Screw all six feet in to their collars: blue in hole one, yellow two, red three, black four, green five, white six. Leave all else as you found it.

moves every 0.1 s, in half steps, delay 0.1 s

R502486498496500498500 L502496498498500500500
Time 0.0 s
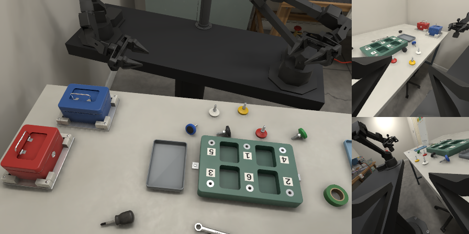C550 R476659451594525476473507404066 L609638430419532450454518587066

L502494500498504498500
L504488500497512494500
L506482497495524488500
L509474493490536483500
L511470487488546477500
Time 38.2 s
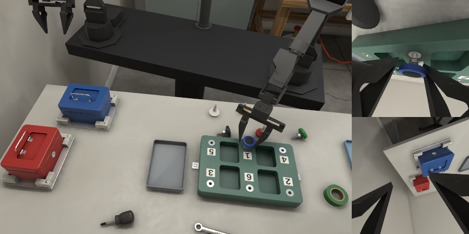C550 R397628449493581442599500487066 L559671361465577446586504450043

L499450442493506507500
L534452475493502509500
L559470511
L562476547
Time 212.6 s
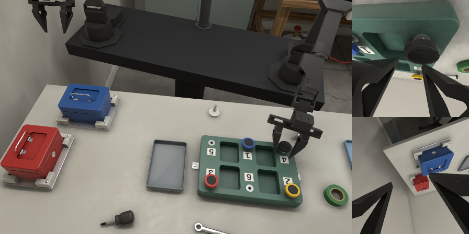C550 R397627449493580441599500487066 L588669352475576440594504466042

L547474554
L538474571
L518474563
L488476541
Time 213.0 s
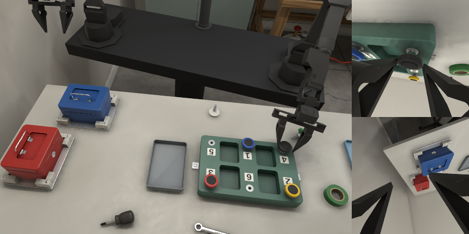C550 R397627449493580441599500487066 L591670358473576441594506466045

L464484501494496501500
L451490464496502498500
L450492434498506498500
L453490420
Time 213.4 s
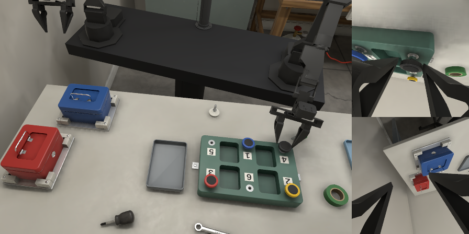C550 R397627449493580441599500487066 L590670360477576440595505470044

L480484430496506500500
L514476449494502505500
L543472484492500505500
L552472520492496505500
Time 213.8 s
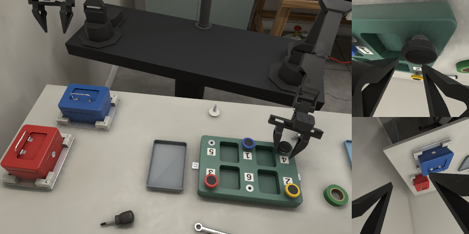C550 R397627449493580441599500487066 L588670352475576440594504466042

L547474552492496505500
L540474571
L520476563
L490476541
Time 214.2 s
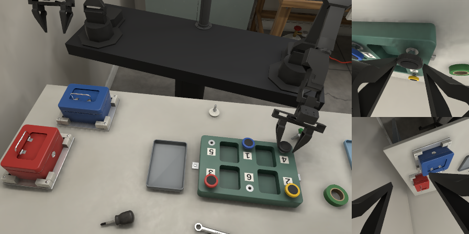C550 R397627449493580441599500487066 L591670360473576440594506466045

L466484501496498498500
L453490468498502498500
L450490438
L451488426
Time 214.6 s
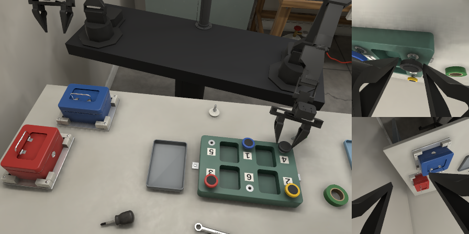C550 R397627449493580441599500487066 L590670360477577440595505470044

L480482433
L514476453494504503500
L541470486
L552468520490496505500
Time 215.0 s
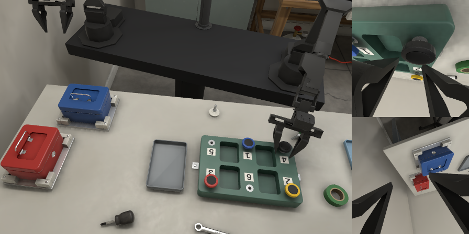C550 R397627449493580441599500487066 L588670352475576440594504466042

L545470550
L538470567
L517472557
L485474537492498501500
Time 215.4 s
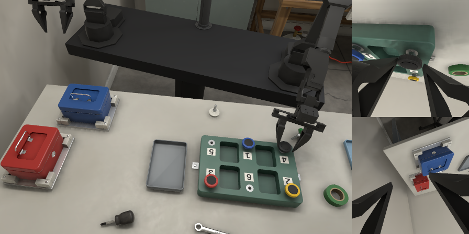C550 R397627449493580441599500487066 L592670360474576441594506466045

L464480499494498501500
L451488466498502498500
L450488438
L451488424
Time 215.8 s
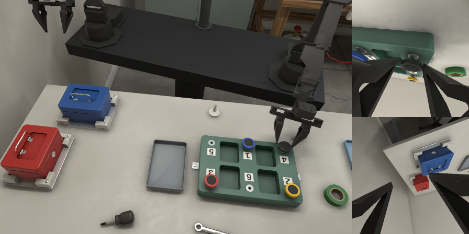C550 R397627449493580441599500487066 L590670361477577440595505471044

L478484434
L512478451494506503500
L539472487492502505500
L550468520490498505500
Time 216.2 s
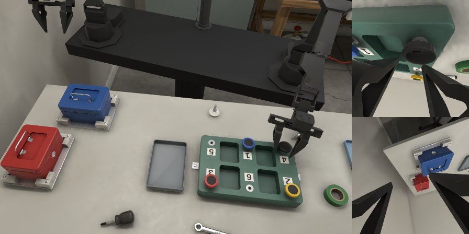C550 R397627449493580441599500487066 L588670352476577440594504466042

L541470551
L534472563
L514478549492498501500
L486486525494496501500
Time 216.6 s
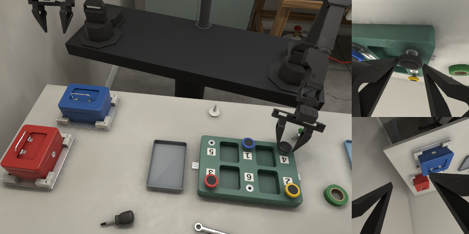C550 R397627449493580441599500487066 L591670360474576441594506466044

L471488494496498500500
L465490473498502498500
L469490469
hold
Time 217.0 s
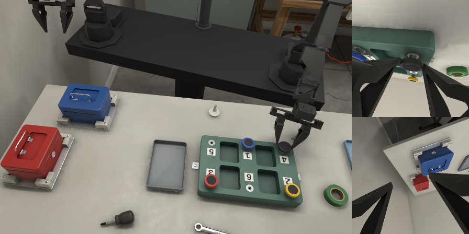C550 R397627449493580441599500487066 L590670360476576440595505469043

hold
hold
hold
hold
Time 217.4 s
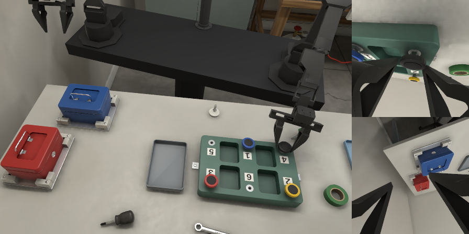C550 R397627449493580441599500487066 L590671358476576440595504468043

L470490477498502502500
L466490459
L482480453494502503500
L509470465492502505500
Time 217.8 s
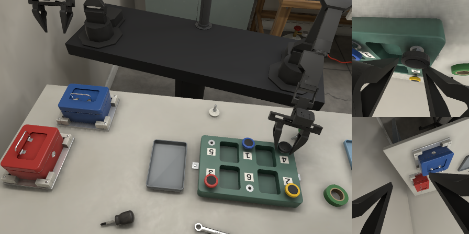C550 R397627449493580441599500487066 L588671355476577440595504468042

L527468492490500505500
L536470517
L530472540492498505500
L524472550
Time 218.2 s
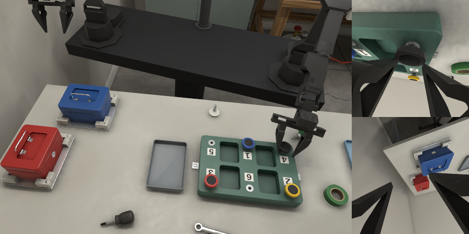C550 R397627449493580441599500487066 L590671354475576440594505467043

L510472543
L494474527
L480484498496498500500
L469490471498502498500
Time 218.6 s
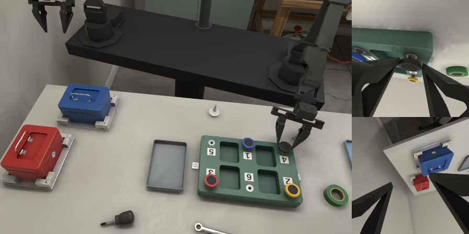C550 R397627449493580441599500487066 L591671362475576440595506468042

L467490449
L469490439498504500500
L483484445
L503478462494502503500
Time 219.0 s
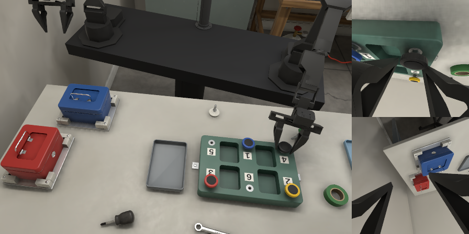C550 R397627449493580441599500487066 L589671356476577440595505468042

L521472490492500503500
L529470515490498505500
L524468522
L520466518
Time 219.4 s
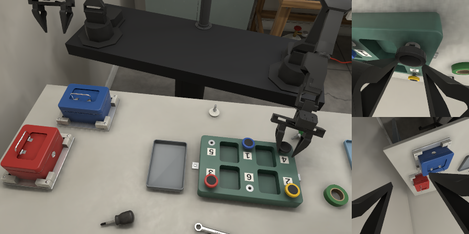C550 R397627449493580441599500487066 L590671355475576440594505467043

hold
hold
L507476505494500499503
L499478508494500499493
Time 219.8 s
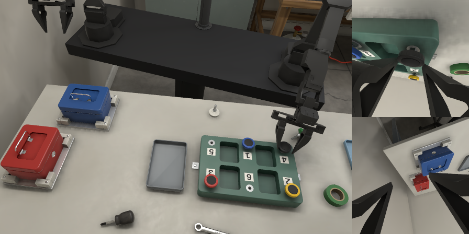C550 R397627449493580441599500487066 L590670357474575440594506467044

L495478508
hold
hold
L498480504494504501496
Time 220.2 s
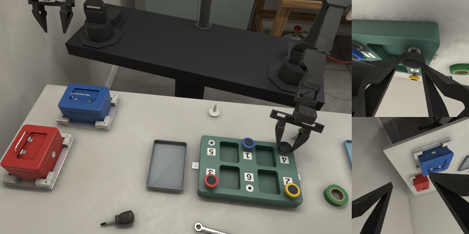C550 R397627449493580441599500487066 L590670358475575439594505468039

L500486502496512500500
L498494500500524500500
L498498498502532500500
L498498498502540502500
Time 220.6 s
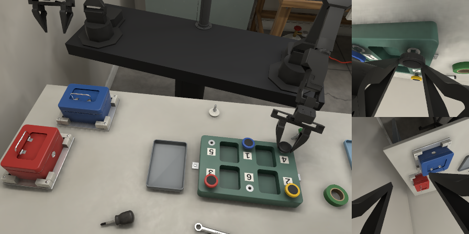C550 R397627449493580441599500487066 L590670358471575441591503460039

L496496496500544504500
L496494496498548504500
L497494494498544504526
L497494494498530504500
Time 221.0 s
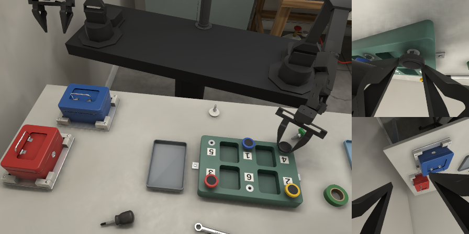C550 R397627449493580441599500487066 L589670359458576450579504439042

hold
hold
hold
hold
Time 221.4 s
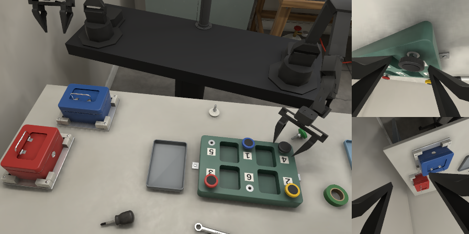C550 R397627449493580441599500487066 L589671359452576455572505431066

L499462490494500503500
L497438490493498507500
L503420492499490512500
L510406497506478522500
L521414508521460532500
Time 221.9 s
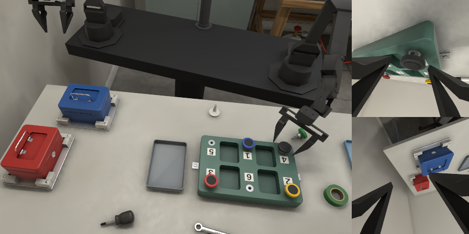C550 R397627449493580441599500487066 L589669359451576456573508432066

L530430519536446541500
L538446525546438544500
L545460530550434546494
L547470534552432546500
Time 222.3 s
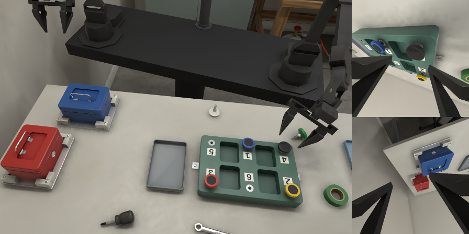C550 R397627449493580441599500487066 L592662362448575458584534457066

L549474534554430545500
L549476534556430545500
L549480536556430543500
L547482536556430543500
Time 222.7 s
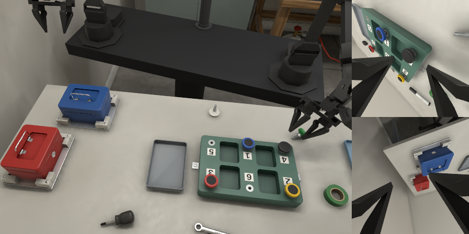C550 R397627449493580441599500487066 L599661367446575463580560505060

L547484536556430541500
L547486536558430541500
L547490534558430541500
L545502534562432541500
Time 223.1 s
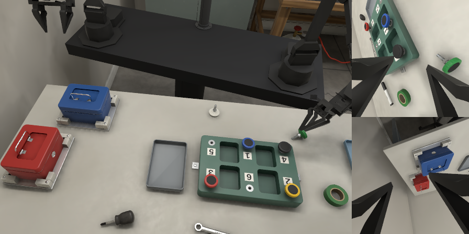C550 R397627449493580441599500487066 L607662372442575468554565553060

L543512534566432540500
L541516533568432540500
L537518531570434540500
L533520527572436540500
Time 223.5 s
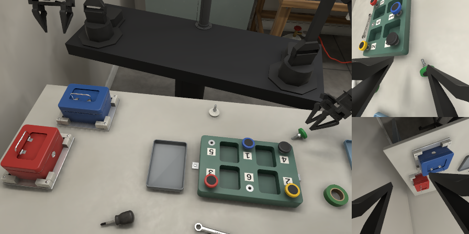C550 R397627449493580441599500487066 L614664377438573472515547587060

L524520522570442538500
L514524517559452533500
L503528510549464528500
L496526504530478517500
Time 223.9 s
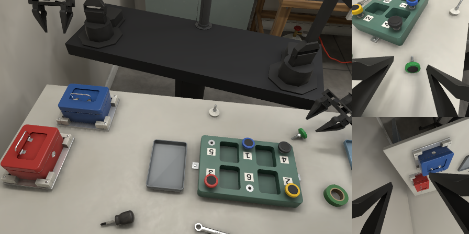C550 R397627449493580441599500487066 L618667381432570477479511597060

L494524501
hold
hold
hold
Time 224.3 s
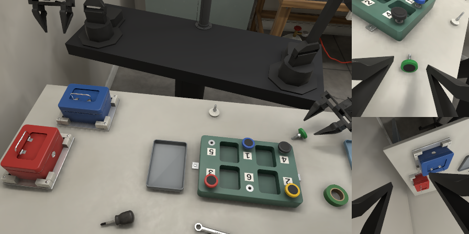C550 R397627449493580441599500487066 L618671381429568480470497595060

hold
L492508501500496502500
L488516499500494502500
L482532500500488502500
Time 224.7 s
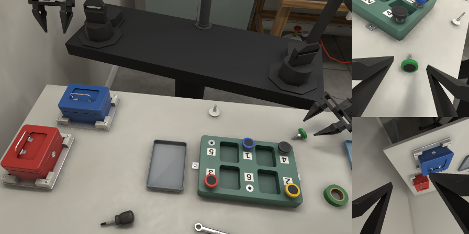C550 R397627449493580441599500487066 L617672381429568479469496595060

L478546498502486500500
L478550498502486500500
L480548498
L484538497
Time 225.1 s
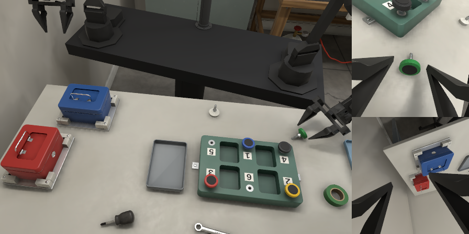C550 R397627449493580441599500487066 L615678381431568475463496593060

L488526497
L492516499
L494508501
hold
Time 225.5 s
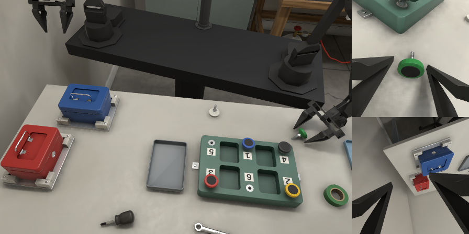C550 R397627449493580441599500487066 L613682380431568475462496592060

L496500502500500500460
L496500502500500500460
L496500502500500500460
L498500500500500500490
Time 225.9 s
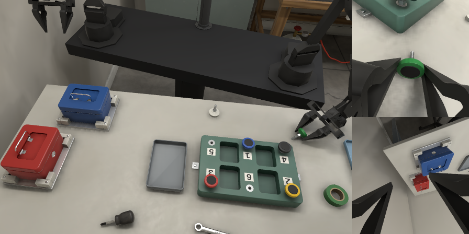C550 R397627449493580441599500487066 L613682380431568475462496592036

L498500500500500500490
L498500500500500500490
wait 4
L497474494494502501500
L497448486488508499500
L491424485481518494500
L480404482471530485500
L462398483462548475500
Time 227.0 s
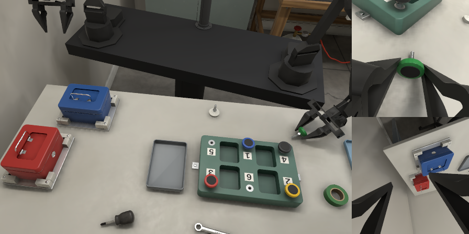C550 R397627449493580441599500487066 L613680380431568476464496593036

L444402485455564466500
L424406485451574462500
L410414484450580460500
L396428481454584462500
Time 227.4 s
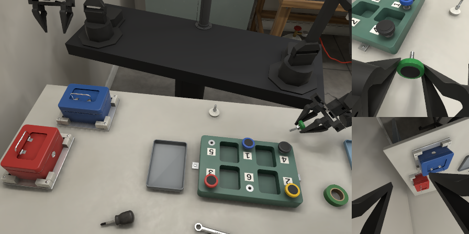C550 R397627449493580441599500487066 L606669379435574483493516598036

L386440478456584462500
L377446475457586464500
L371452471457584464500
L367456470454584462500
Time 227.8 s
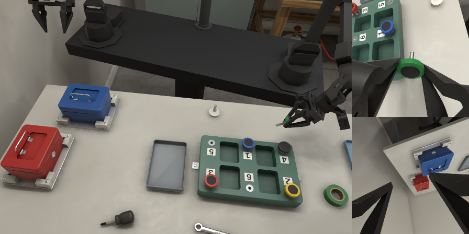C550 R397627449493580441599500487066 L590661377446584492539533586036

L361456468452582462500
L355458469449580462500
L349462471447578463500
L343466472444576461500
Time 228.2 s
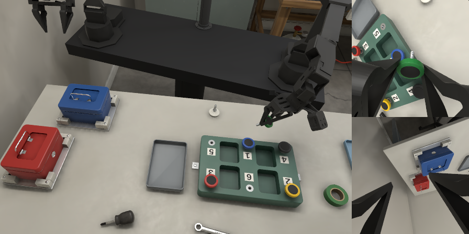C550 R397627449493580441599500487066 L571656373461592493577537552036

L343474472444574459500
L349486473446568457500
L365500474450560458500
L390510478457548464500
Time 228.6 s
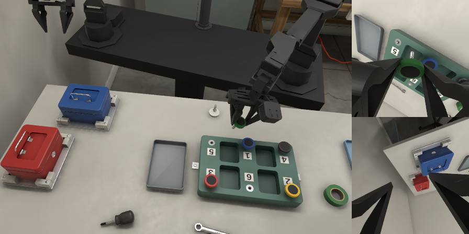C550 R397627449493580441599500487066 L548654369477595479596525509036

L418520481465536471500
L451530490476522480500
L476536496487510487500
L490530497493504495500
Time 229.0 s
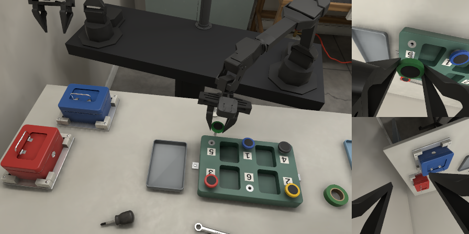C550 R397627449493580441599500487066 L535658367488593467599508485036

L496520500
L500512500
hold
hold
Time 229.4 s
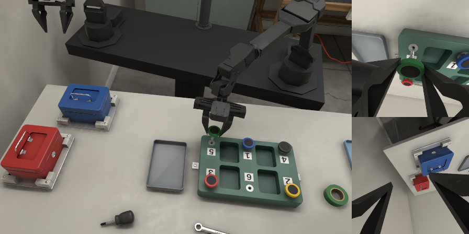C550 R397627449493580441599500487066 L534664366490593464598503482036

hold
L497486494496500502500
L497482488496500504500
L497486488
L497492486498498502500
L495492488
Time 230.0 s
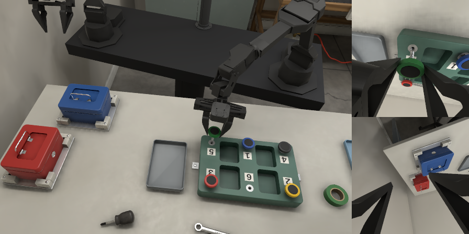C550 R397627449493580441599500487066 L534664366491593464598503482036

hold
hold
hold
L494492497498500502500
L494500499498502500500
